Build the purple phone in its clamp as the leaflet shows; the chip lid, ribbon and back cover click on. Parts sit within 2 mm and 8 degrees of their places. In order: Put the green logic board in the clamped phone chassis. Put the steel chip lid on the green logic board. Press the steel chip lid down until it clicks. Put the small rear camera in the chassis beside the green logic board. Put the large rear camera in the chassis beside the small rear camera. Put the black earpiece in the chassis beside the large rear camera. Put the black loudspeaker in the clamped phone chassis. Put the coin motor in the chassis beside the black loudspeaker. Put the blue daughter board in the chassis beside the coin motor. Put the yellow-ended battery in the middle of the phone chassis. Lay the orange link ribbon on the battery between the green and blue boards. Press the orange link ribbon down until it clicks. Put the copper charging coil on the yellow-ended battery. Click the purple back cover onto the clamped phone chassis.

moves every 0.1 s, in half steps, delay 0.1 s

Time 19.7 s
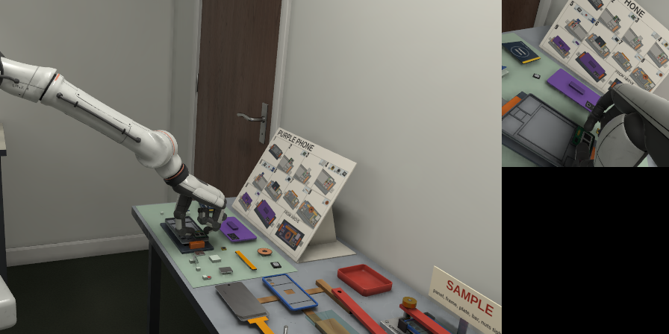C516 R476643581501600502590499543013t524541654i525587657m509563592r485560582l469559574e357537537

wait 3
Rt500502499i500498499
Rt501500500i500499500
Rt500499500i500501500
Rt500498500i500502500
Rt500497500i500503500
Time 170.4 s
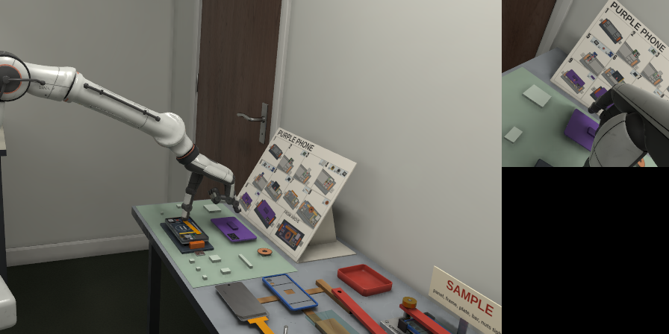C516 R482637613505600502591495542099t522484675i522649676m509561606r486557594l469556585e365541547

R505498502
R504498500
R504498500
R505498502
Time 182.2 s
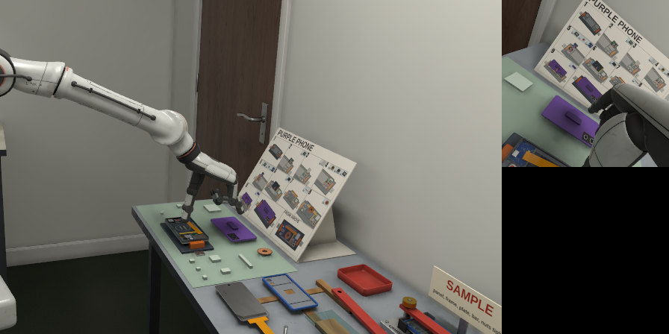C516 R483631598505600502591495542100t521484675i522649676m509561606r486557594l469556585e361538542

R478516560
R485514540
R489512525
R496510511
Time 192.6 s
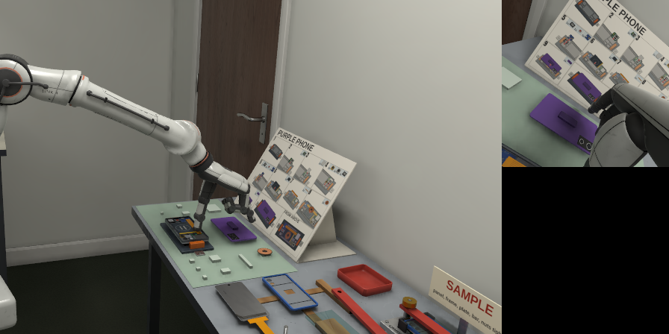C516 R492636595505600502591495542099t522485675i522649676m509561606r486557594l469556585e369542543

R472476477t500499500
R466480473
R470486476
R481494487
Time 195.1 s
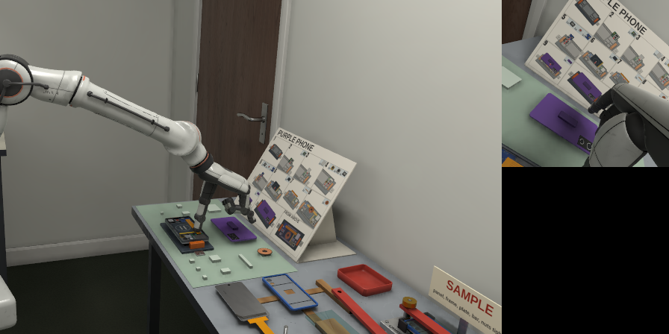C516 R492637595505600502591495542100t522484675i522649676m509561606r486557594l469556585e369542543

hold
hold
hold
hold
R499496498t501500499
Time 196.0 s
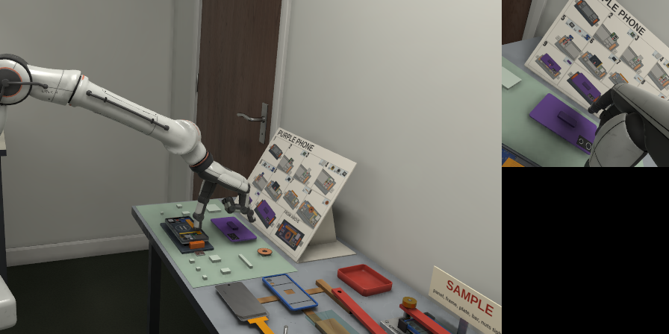C516 R492636595505600502591495542099t522485674i522649676m509561606r486557594l469556585e369542543

R499480498
R499486498
hold
hold
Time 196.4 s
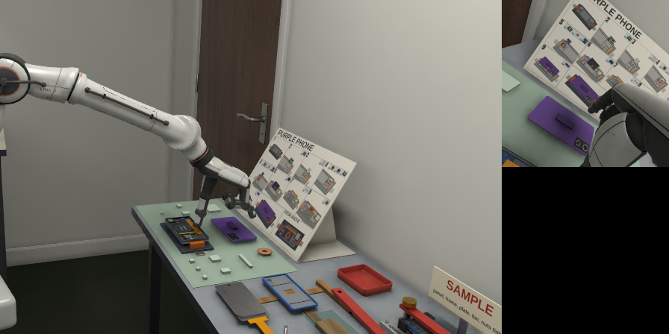C516 R492633594505600502591495542099t521484675i522649676m509561606r486557594l469556585e368541543

hold
R496494500t500505502i500495502
R494494501t500511501i500489502
R491494500t500511501i500488501
R491496500t500511500i500491500
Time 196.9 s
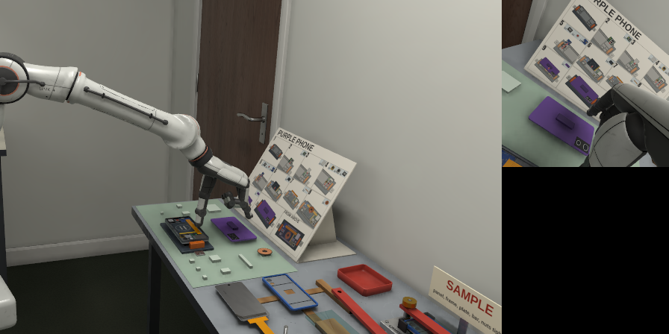C516 R491633595505600502591495542085t522493677i522637680m509561606r486557594l469556585e367541543

R488494499501500502500t500511500i500495498
R487496499t499512500i499492499
R487496499t499512500i499490500
R487496499t500511500i500488500
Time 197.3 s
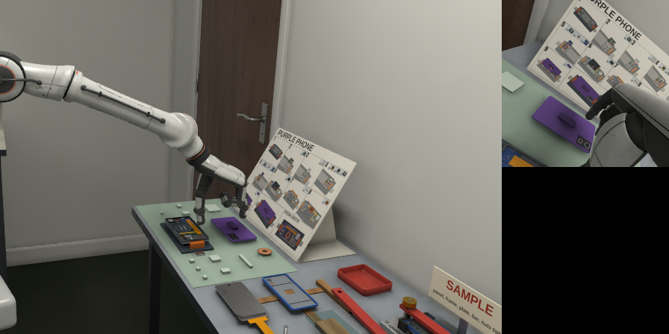C516 R489632595504600502591495542066t521507677i521627678m509561606r486557594l469556585e366540542

R486496498501500502500t500510500i500488500
R484496498t501509498i500489495
R482498499t500509492i500488486
R480498500t501509485i502488480
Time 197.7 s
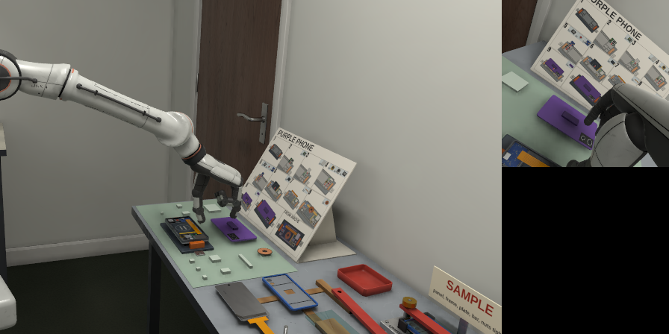C516 R486632595503600503591496542044t522521675i521611675m509561606r486557594l469556585e364539542

R480496500501500502500t500506487i502490485
R479496498t500503491i502490493
R479498498499500503500t501507492i501490499
R482498499499500503500t502512494i501488500
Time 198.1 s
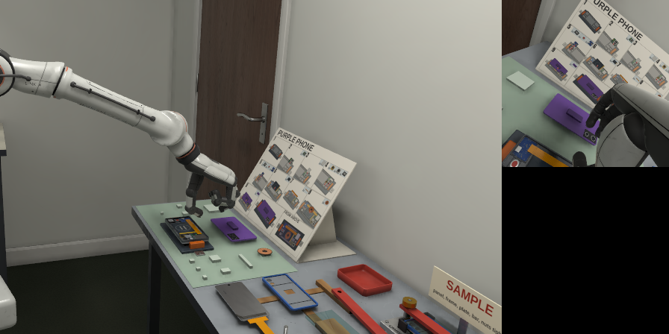C516 R482632595503600503591496542028t522529660i524596657m509561606r486557594l469556585e360538541

R482498499i501495500
R482500499501500502500t502507499i501494500
R483500501t501504499
R485498500t500508500
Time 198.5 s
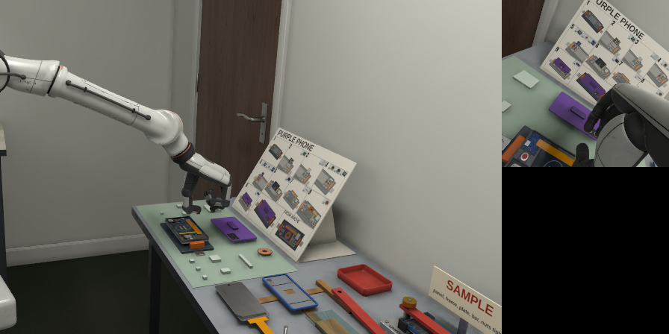C516 R478632595501600503591497541011t524541655i525586657m509561606r486557594l469556585e358537540

R484498498t500504498i501493497m500500498r500500498l501500499
R486500498501500502500t500499500i500500499m500501500r500499500l501500500
R487500499t500502500r500500501
R487500499499500503500t501508497i501494497m500500499r500500499l500500499
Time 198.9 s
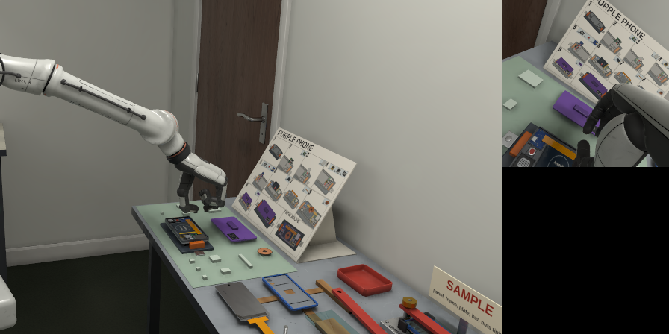C516 R476632595501600503591498542004t525546654i526582655m509561604r486557593l470556584e356537539

R487500499t500502500i500501501m499500500r500501500l500500501
R489500500t499500501
R491500500t499498502r500500501l500500501
R491500500m500500501
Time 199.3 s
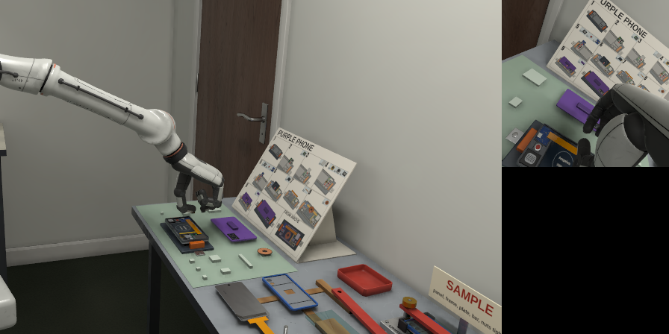C516 R473632595500600503591499542003t524549654i526584657m509562605r486558594l470556585e354536539

R490500498501500502500
R490500498
R493502499
R494502501
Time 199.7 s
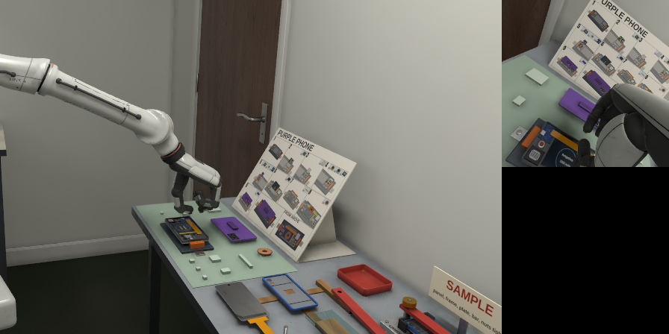C516 R471633595499600503591499542003t524549655i526584657m509562606r486557594l470555585e353536539

R495500498
R495500498
hold
R497502499
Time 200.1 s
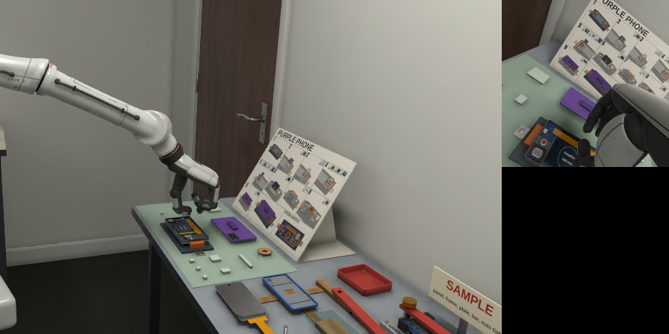C516 R470633595499600503591500542003t524549655i526584657m509562606r486557594l470555585e353536538

R497512499
R497520499
R497524499
R499522498
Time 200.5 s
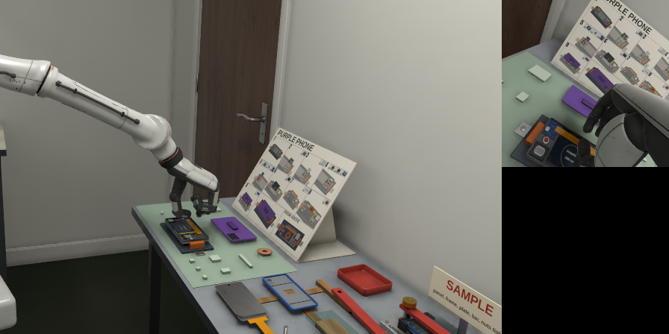C516 R470637595499600503591500542003t524549655i526585657m509562606r486557594l470555585e353536539

R499514498
R500504500
hold
hold
hold
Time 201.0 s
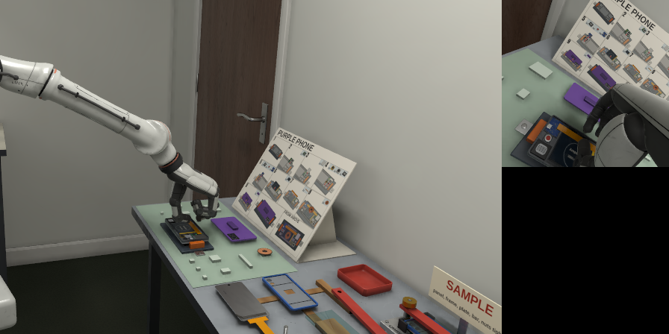C516 R470639595499600503591500542003t524549655i526585657m509562606r486557594l470555585e354536539

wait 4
R499508498t500506500i500495500
R499516498
R497516499i500494500
R497510499t500503500i500494500
R499510498t500503500i500494500
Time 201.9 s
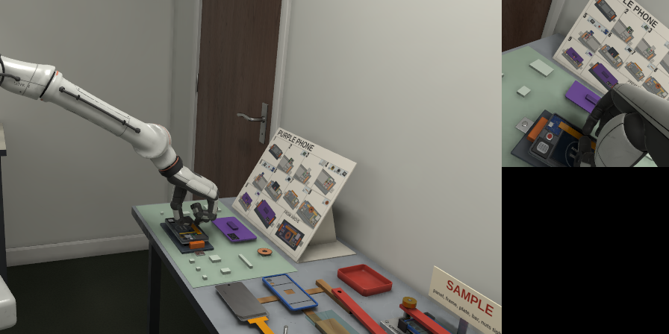C516 R470642595499600503591500542000t524554655i526580657m509562605r486557594l470555585e355536540

R500512500t500503500i501495499
R497518499t500504500
R495522498t501506497i501494497m500500499r500500498l500500498
R493528499t500502498i500497499m500499495r500500496l501501496
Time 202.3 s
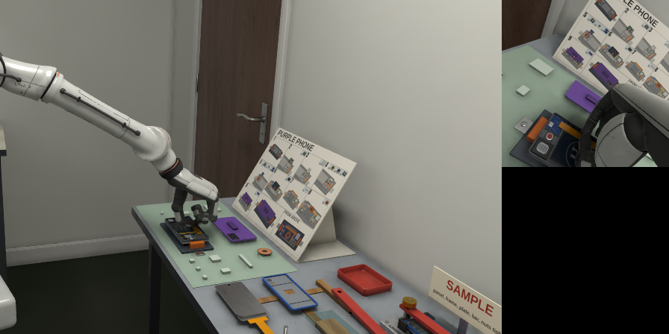C516 R471643595500600504591499541000t524557655i527575656m509562605r486557594l470555585e356537540

R493532499t501504497i501495498r500500496l502501496
R492532497t501500500i500500501m500500495r500500496l502501496
Ri500500502m499500495r499500496l500500497
Rt500500501r499500496l500500497
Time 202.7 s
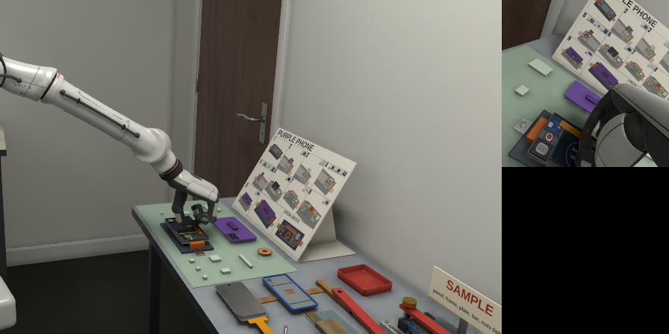C516 R471644595501600504591497541000t525557653i527574653m509561600r486557589l471557580e356537540

Rt500499501i500501503m500501497r499501497l500501498
Rm500501499r500502499
hold
Rt500499501m500500501
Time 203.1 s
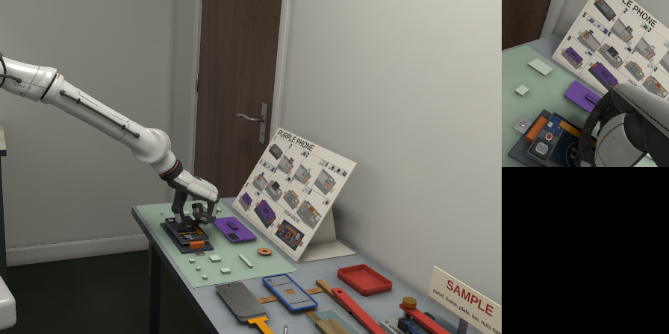C516 R471644595501600505591497541000t525557653i528574653m509562596r486558585l470558577e356537540

R491518500t500497501i500504503m500500502r500500502l501499502
R491504500t500492502i499510504m501499505r500498504l500499502
R491492500t500489502i499514503m500500508r500497505l500500504
R496482500m500500507r500498504l500500504
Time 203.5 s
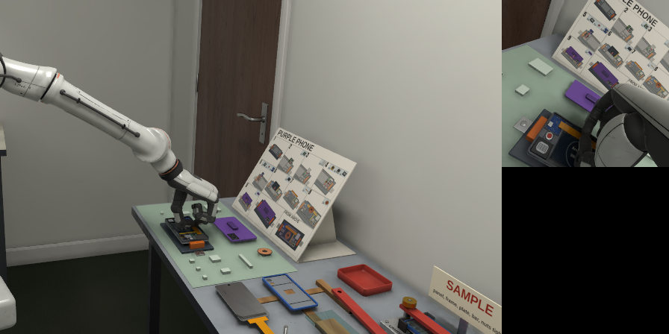C516 R471643595500600504591499541000t525554653i528576654m509562598r486558588l470557579e356537540

R503478492i499508501r500500503
R507478482t500499500i499501500r500501502l500499502
R510482474t500501500i499499500r500501502
R510488474l501499501
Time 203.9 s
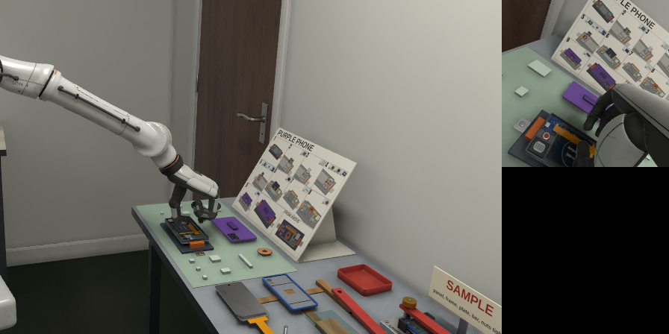C516 R471640593499600503591499542009t524545655i526589657m509562605r486556592l470557583e355536539

R507494482i499499500l501499501
hold
hold
hold
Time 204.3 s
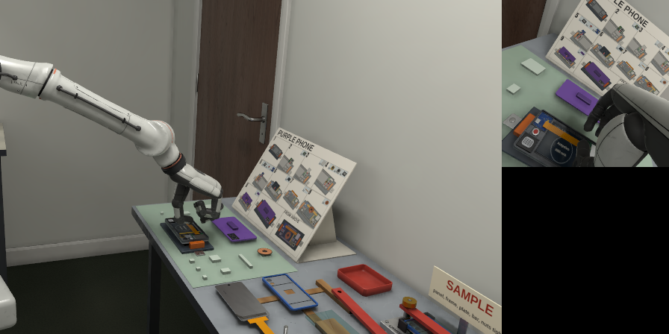C516 R473638589499600503591500542007t524546655i525588657m509562605r486557594l470555584e355536538

hold
R498486501
R498474501
R499478498
Rt500501500
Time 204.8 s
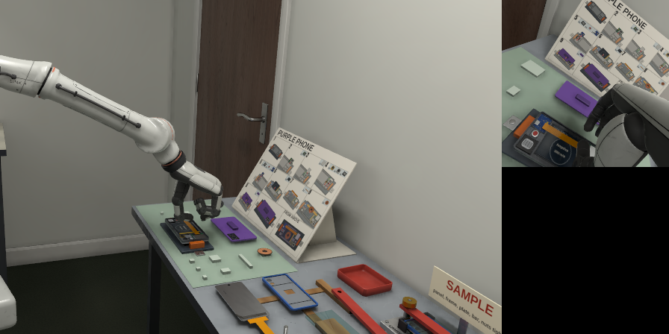C516 R473636589499600503591500541007t524546655i525588657m509562605r486557594l470555584e354536538

hold
hold
Rt500497500i500502500
Rt500492500i499508500
Rt499486502i498513500
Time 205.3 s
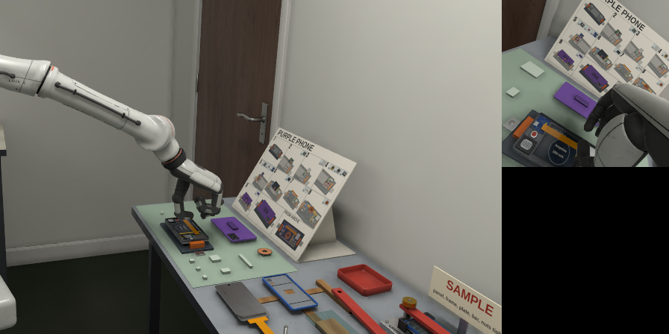C516 R473635589499600503591500542007t525547655i525588657m509562605r486557594l470555584e354536538

Rt496485508i497516508
Rt495486515i497516518
Rt498487517i499510517
Rt502483512i500513510
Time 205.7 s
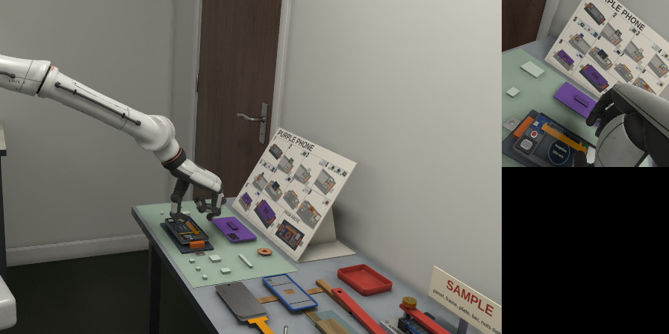C516 R473635589499600503591500542035t521528664i521608668m509562605r486557594l470555584e354536538

Rt501482506i500516504
Rt501483502i500519502
R501496502t502483500i500518500
R515492504t502482500i500514500
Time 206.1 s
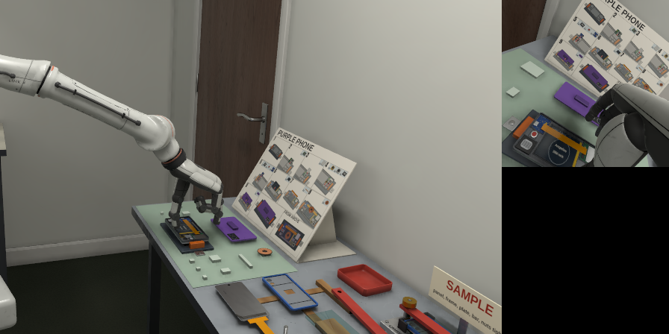C516 R473635589499600503591500542067t522506677i521629678m509562605r486557594l470555584e354536538

R534490507500498496500t499483499i500514498
R551492512499498494500
R559494515499500494500
R557502514499502494500
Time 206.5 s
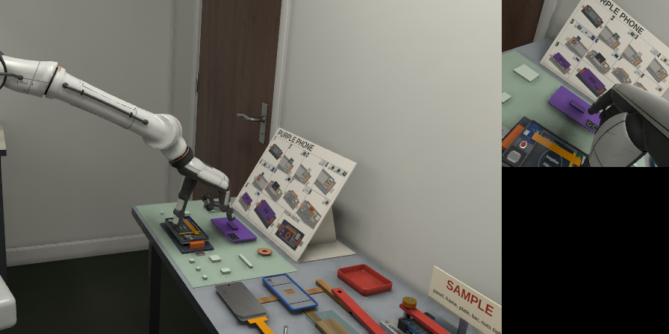C516 R480633591501600503591498542098t522485675i521647677m509562605r486557594l470555584e359537539

R546506510
R530508509500500496500
R517508504500500496500
R507508501
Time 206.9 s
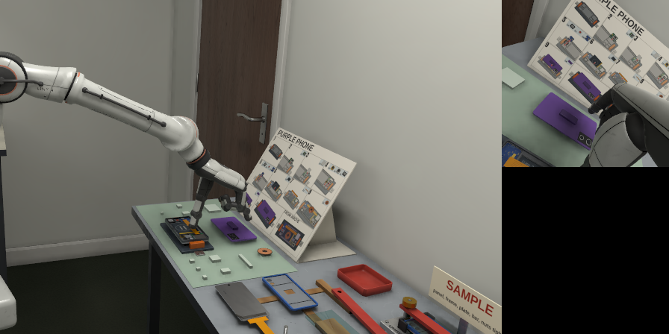C516 R490635594503600502591496542099t522484675i521648676m509562605r486557594l470555584e367541542

R502506499
R497504499
R497502499
R498502501
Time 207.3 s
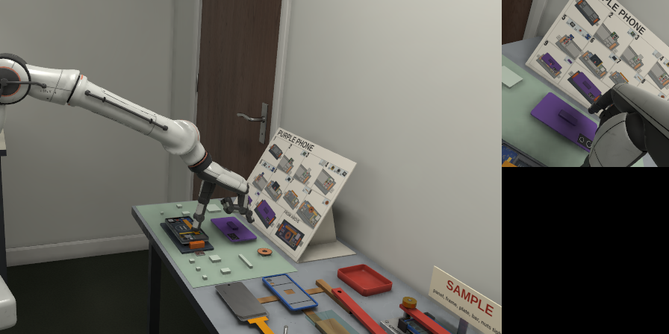C516 R491637594505600502591495542099t522484675i521648676m509562605r486557594l470555584e368541543

R500502500
R500500500
R502498499
R503500501
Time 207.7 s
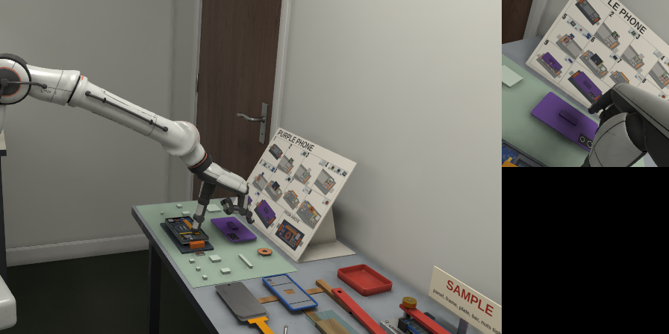C516 R491637594505600502591495542100t521484675i521648676m509562605r486557594l470555584e368541543

R503500501
R501500502
R501498502
hold
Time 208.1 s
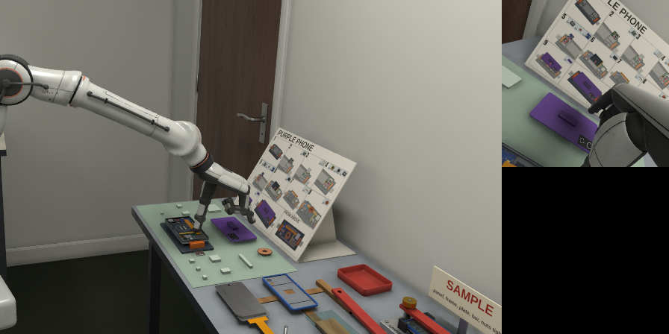C516 R492637595505600502591495542100t521484675i521648676m509562605r486557594l470555584e369542543

Rt500501500
R499498498
hold
hold
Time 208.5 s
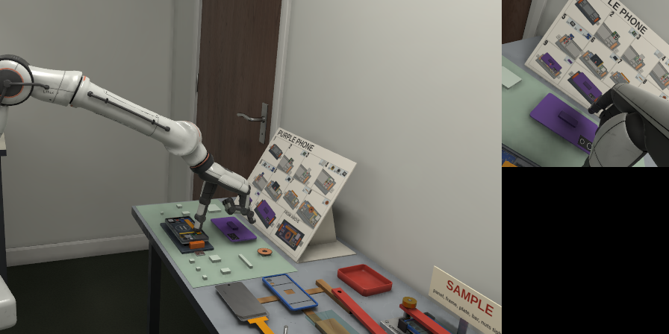C516 R492637595504600502591495542099t521484675i521648676m509562605r486557594l470555584e369542543

hold
R499498498500502500500
R498498496500504500500
R498498496502504499500
R498498495501504497500
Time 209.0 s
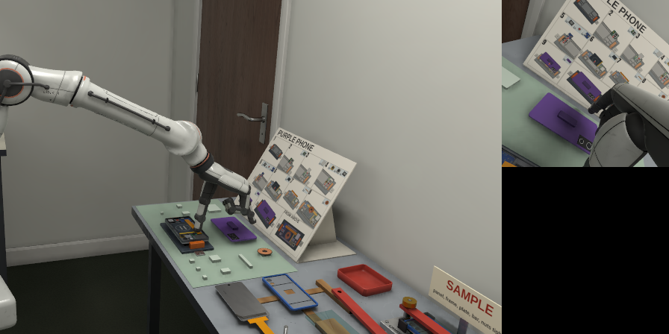C516 R493637594504600502591495540099t521485675i521648676m509562605r486557594l470555584e369542543

Rt500501500
hold
R500500500500500500500t500503500
Rt501504501
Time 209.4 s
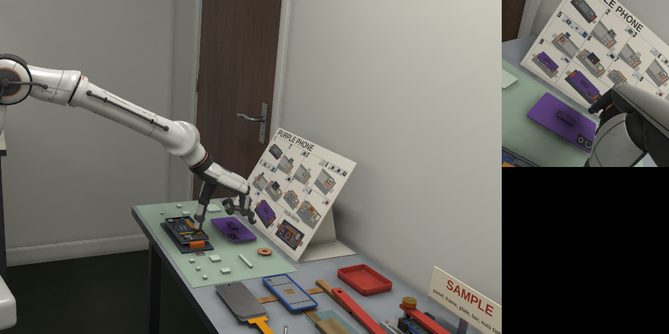C516 R493637594505600502592494539099t521485675i521648676m509562605r486557594l470555584e369542543

hold
hold
R497496499
R497494499
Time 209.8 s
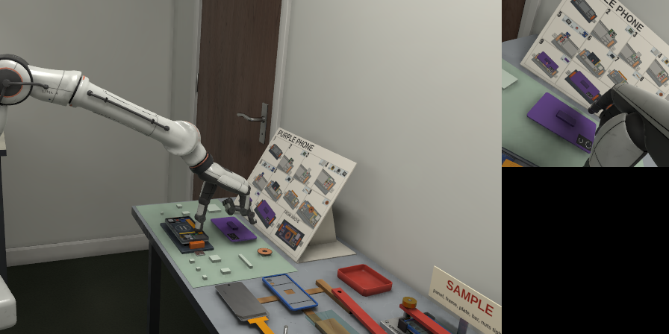C516 R493637594505600502592495539096t522488676i521648676m509562605r486557594l470555584e369542543

R500492500500498500500
R503494501500496500500t499498500
R505496502500496500500t499496500
R504498500500496500500
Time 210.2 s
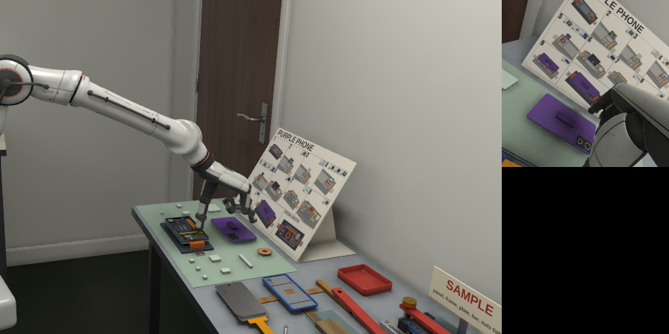C516 R493636594504600502591495541097t522487676i521648676m509562605r486557594l470555584e369542543

R502500499
R499502498
R497504499
hold
